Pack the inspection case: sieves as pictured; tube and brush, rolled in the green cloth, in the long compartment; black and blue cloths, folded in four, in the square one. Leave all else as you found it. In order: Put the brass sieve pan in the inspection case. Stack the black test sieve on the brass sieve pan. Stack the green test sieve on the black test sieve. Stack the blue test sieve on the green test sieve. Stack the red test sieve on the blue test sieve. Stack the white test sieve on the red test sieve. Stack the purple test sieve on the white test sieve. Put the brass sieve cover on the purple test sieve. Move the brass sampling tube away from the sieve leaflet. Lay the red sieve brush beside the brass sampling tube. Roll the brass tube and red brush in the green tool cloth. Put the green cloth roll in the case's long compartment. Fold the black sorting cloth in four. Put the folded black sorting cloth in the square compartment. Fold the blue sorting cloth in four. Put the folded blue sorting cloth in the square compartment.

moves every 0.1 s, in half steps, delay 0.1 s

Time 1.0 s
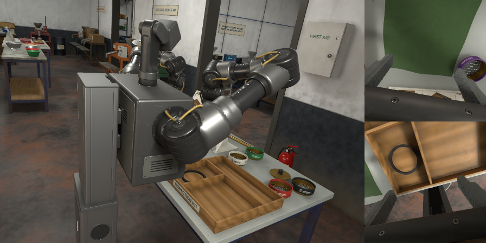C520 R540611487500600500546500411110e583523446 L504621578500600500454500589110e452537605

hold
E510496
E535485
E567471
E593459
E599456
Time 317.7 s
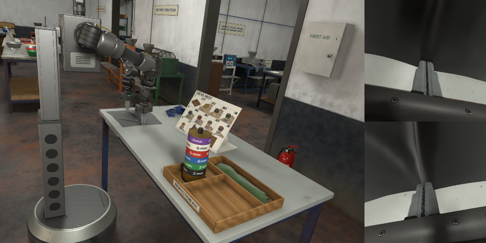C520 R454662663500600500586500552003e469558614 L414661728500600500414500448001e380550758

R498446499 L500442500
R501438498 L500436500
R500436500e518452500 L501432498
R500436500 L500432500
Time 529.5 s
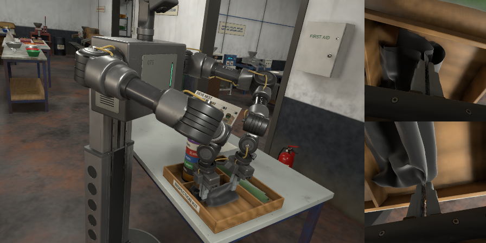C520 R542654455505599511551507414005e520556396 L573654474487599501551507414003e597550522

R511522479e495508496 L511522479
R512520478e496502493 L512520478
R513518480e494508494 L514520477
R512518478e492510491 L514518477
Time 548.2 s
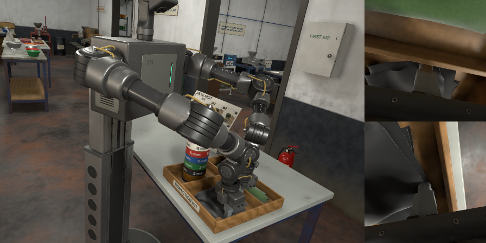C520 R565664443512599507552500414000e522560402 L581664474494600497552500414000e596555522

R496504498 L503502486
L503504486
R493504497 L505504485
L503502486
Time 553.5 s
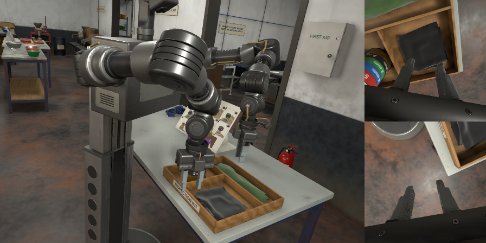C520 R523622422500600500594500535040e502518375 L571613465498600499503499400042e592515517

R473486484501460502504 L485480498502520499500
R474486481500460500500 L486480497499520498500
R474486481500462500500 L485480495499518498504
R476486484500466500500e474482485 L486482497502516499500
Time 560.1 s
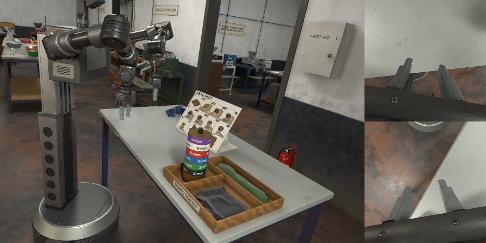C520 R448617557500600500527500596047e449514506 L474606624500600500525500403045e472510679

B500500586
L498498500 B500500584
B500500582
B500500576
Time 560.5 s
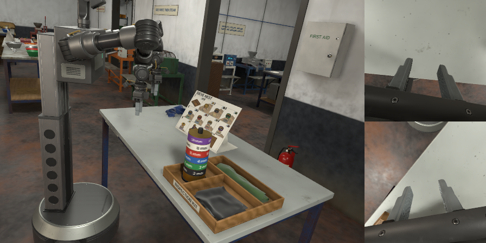C520 R459617577500600500506500600047e468514525 L469606648500600500545500411045e459510699

B500500572
B500500567
L500500498 B500500561
B500500554
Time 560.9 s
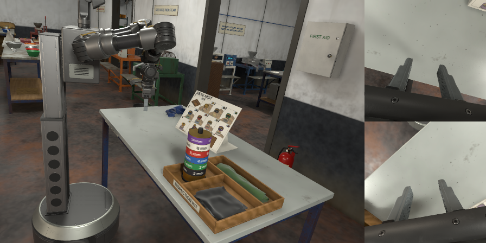C520 R465617601500600500484500599047e487514555 L460606672500600500563500422045e435510721

B500500548
B500500541
R499500497 B500500533
B500500525
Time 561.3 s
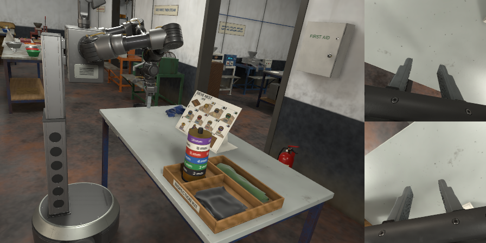C520 R466617614500600500472500596047e493514571 L452606684500600500572500431045e422510730

L501500498 B500500517
R502500496 L502500496
hold
hold
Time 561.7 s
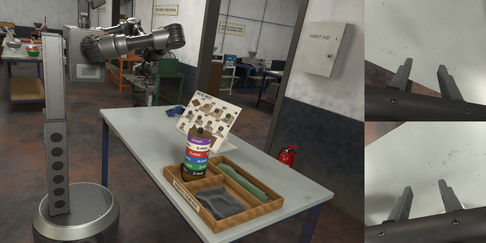C520 R466617617500600500469500595047e495514575 L450606686500600500574500433045e418510731

hold
hold
hold
R500502500 L500502500
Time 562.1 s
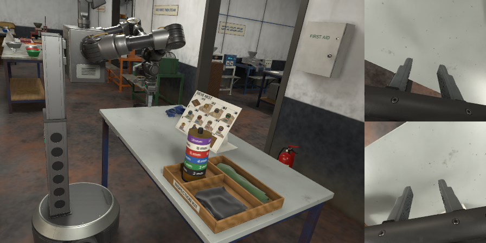C520 R466617616500600500469500595047e495514574 L450606686500600500574500433045e418510731

R500512500e500512500 L500512500e500512500
R500528500e500530500 L500528500e500530500
R500546500e502546501 L500546500e500546500
R500558500e503556504 L500558500e502554501
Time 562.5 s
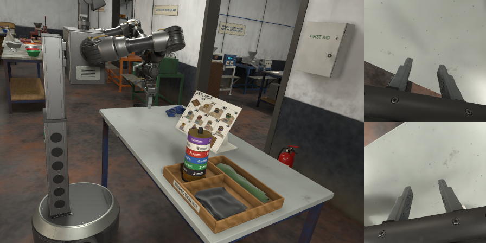C520 R466621616500600500469500595047e495516574 L450609686500600500574500433045e419512731

R500556500e501554503 L500556500e503552499
R500550500e500550500 L500550500e500550500
R500546500e498546499 L500544500e500548500
R498540499e498542499 L498540499e497542501
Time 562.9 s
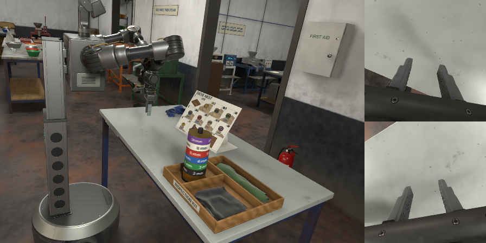C520 R466632616500600500469500595047e495529575 L450621686500600500574500433045e419525731

R498526499e497528496 L500526500e496530500
hold
R500500500 L500500500
hold
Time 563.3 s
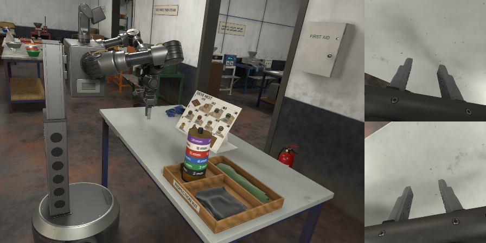C520 R466635616500600500469500595047e495532574 L451624686500600500574500433045e418528731

hold
hold
B501500500
B510500501
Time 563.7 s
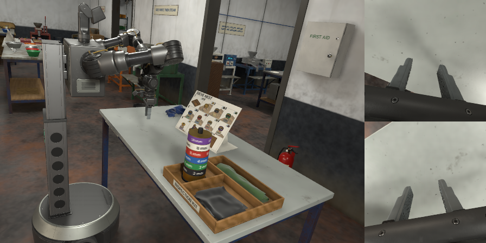C520 R466636616500600500469500595047e495532574 L450624686500600500574500433045e418529731

B523500501
B533500501
B532500500
B519500500
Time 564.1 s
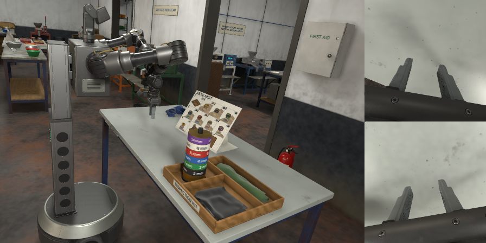C520 R474635621500600500469500595047e502532578 L458624690500600500574500433045e425529735

hold
hold
hold
hold
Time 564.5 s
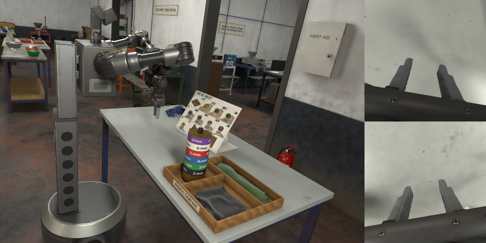C520 R477636622500600500469500595047e506532580 L462625692500600500574500433045e429528737

hold
hold
hold
hold
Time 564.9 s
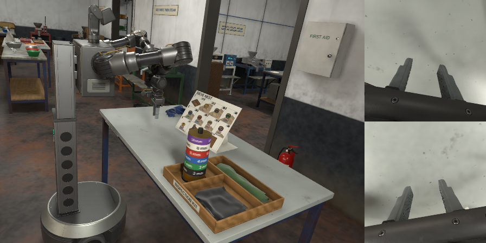C520 R478636623499600500469500595047e506533580 L462625692499600500574500433045e429529737

hold
hold
L508504506500506500500
L515506510500514500500
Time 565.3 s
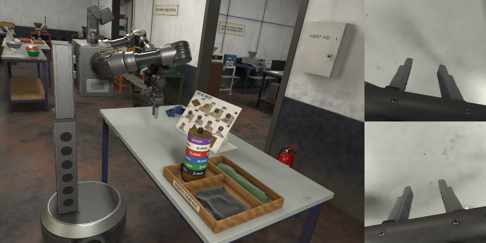C520 R477635622500600500469500595047e506532580 L461624692500600500574500433045e429529737

L518506512500524500500
L519504515500532500500
L525506518500536500500
L529508522500538500500
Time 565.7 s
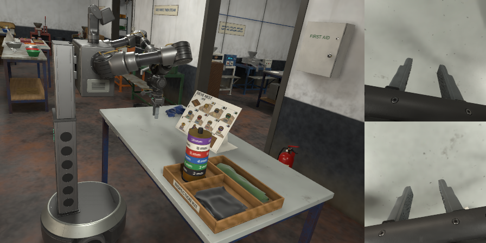C520 R477636622500600500469500595047e506532580 L465625695500600500562500421045e429529737

L532508521500540500500
L529508522500540500500
L528506520500540500500
L528506520501538498500
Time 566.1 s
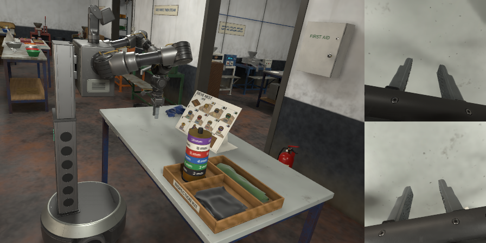C520 R477636622500600500469500595047e506532580 L471627699499600500536500407045e431530736

L530508520501538498500
L529508522498538499500
L529508522500538500500
L527508521500538500500e507498488
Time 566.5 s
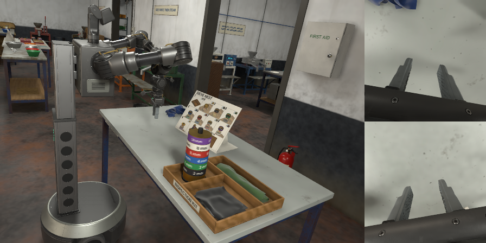C520 R477636622500600500469500595047e506532580 L477629703499600500510500401045e432530734

L528508520501540498500e508496484
L530506520501540498500
L528508520500538500500
L526510519500538500500
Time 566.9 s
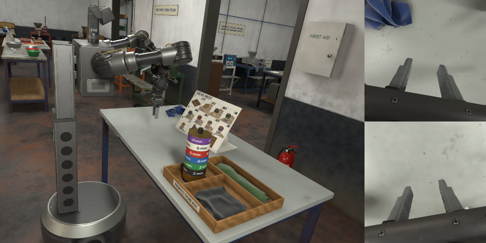C520 R477636622500600500469500595047e506532580 L482630707500600500487500401045e433530732

L524512519500538500500
L523512517498540499500e507522499
L521514516498538499500e507530504
L523516517501538498500e508532502
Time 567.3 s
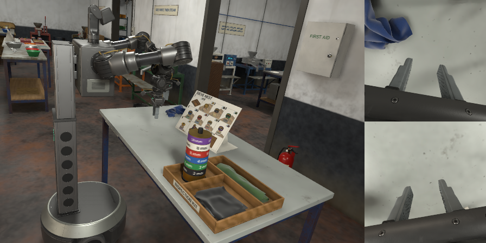C520 R477636622500600500469500595047e506532580 L487632710499600500461499408045e435532730

L522516518501538498500e511522492
L523516517500540500500e513524489
L521516516500540500500e512526490
L521516516500538500500
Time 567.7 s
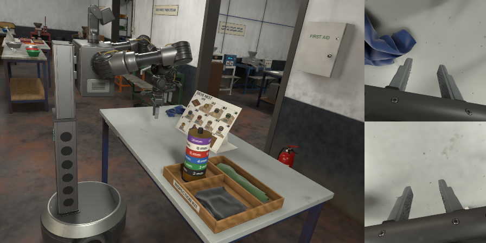C520 R477636622500600500469500595047e506532580 L492636714499600500436499423045e437539729

L521516516501538498500
L523514517501540498500e511524488
L524514515500540500500e510530490
L521516516500538500500e511532488
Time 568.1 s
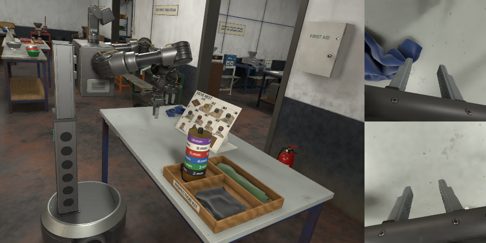C520 R477636622500600500469500595047e506532580 L496639717500600500420500440045e439542727

L519516515500534500500e510530490
L516512513500530500500e509524487
L513508509500524500500e506518492
L508506506500516500500
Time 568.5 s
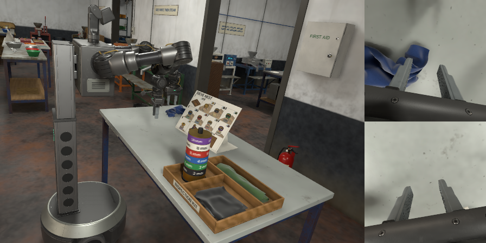C520 R477636622500600500469500595047e506532580 L499641720499600500408499460045e441547724

L505502503500508500500
hold
hold
hold
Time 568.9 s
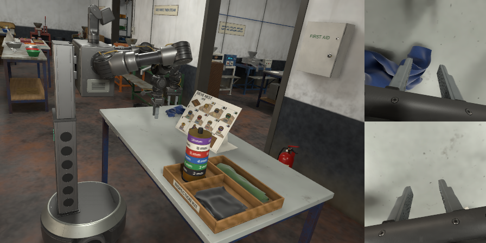C520 R477636622500600500469500595047e506532580 L500642720499600500406499465045e442549723

L501514503501498498500
L503532506501496498497
L506554510500494500500
L510566512500494500500e512568482
L510574510500494500500e510576473
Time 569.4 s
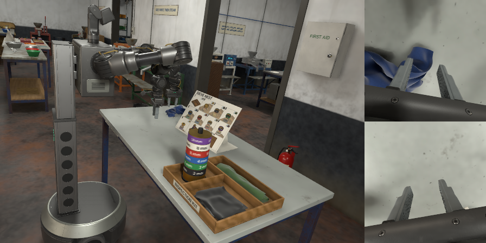C520 R477636622500600500469500595047e506532580 L501649721500600500407500462042e443557721

L506570506e508576472
L503558504e504560475
L499542502
L499530502
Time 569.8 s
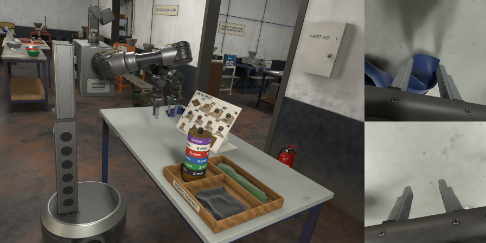C520 R477636622500600500469500595047e506532580 L502661723499600500408499460042e444567717

L500522500500500500497
L500516500
L500512500
L500508500
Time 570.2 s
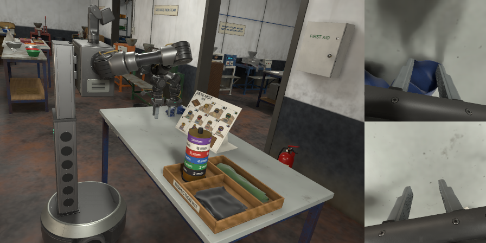C520 R477636622500600500469500595047e506532580 L502666723499600500408499460039e444572714

L500506500
L500506500
L500506500500500500497
L498506499500500500490
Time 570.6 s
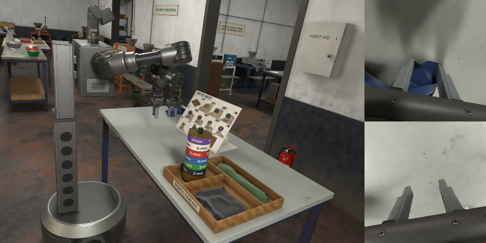C520 R477636622500600500469500595047e506532580 L502666723500600500408500460036e444573714

L496506498500500500497
L495506497499500502506
L493506496499500502503
hold
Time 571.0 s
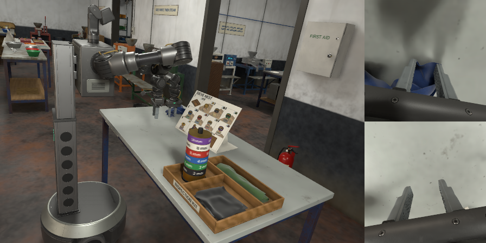C520 R477636622500600500469500595047e506532580 L502666723500600501408500460035e444572715

L492506498498500499497
hold
L492506498499500502497
hold
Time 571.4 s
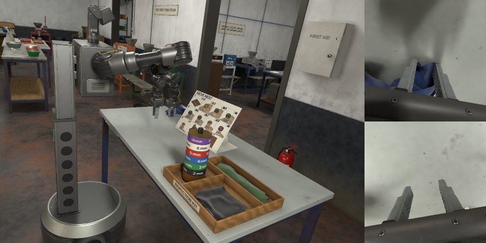C520 R477636622500600500469500595047e506532580 L501666722501600500408501460027e443571717

L495506497499500502497
L493506496
L492506498499500502497
L492506498
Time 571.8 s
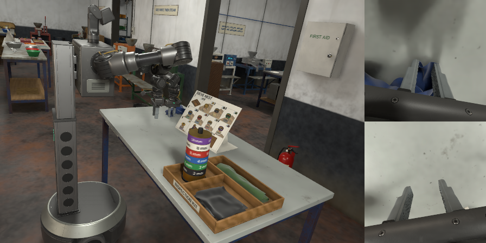C520 R477636622500600500469500595047e506532580 L501666722500600500408500460021e443571718

L495506497499500502497
L493506496
L493506496500500500496
hold
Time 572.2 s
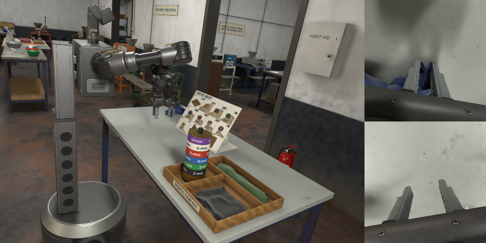C520 R477636622500600500469500595047e506532580 L500666722500600500408500460015e443570719

L494506499499500502497
L494506499
L494506499497498501496
L492506498
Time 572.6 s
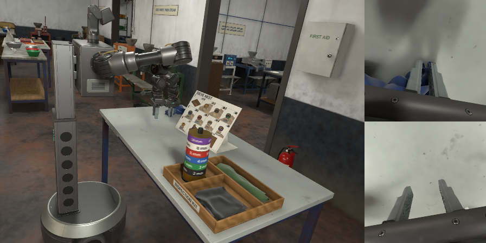C520 R477636622500600500469500595047e506532580 L499666721500600501408500460013e443570720

L492506498500500500497
hold
L494506499
hold
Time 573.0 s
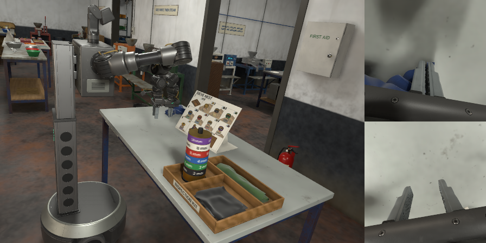C520 R477636622500600500469500595047e506532580 L498666721500600501408501460003e442569722

L494506499
hold
hold
hold
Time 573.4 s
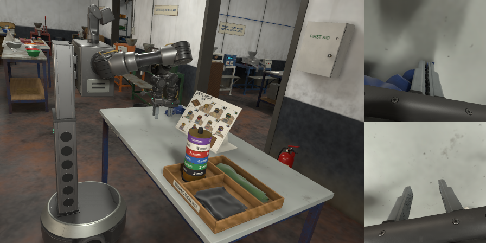C520 R477636622500600500469500595047e506532580 L498666721500600501408501460003e442569722

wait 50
L498498499
L497490501
L496478500499498502495
L493466501
L489454499498496499500
